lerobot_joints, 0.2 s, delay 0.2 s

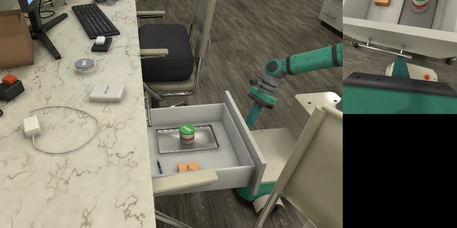R joints 44 -55 3 113 -143 58 -70, 132 74 56, 40 26 -88, 12 -97 -23, 0. Camera 573 919 837, -10 -78 -62, -99 13 0
{"j1.pos": 44.0, "j2.pos": -54.8, "j3.pos": 3.1, "j4.pos": 112.5, "j5.pos": -143.4, "j6.pos": 57.6, "j7.pos": -70.0, "grip.pos": 0}

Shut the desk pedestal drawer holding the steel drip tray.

{"j1.pos": 45.6, "j2.pos": -47.6, "j3.pos": -3.7, "j4.pos": 111.6, "j5.pos": -149.1, "j6.pos": 61.5, "j7.pos": -66.9, "grip.pos": 0}
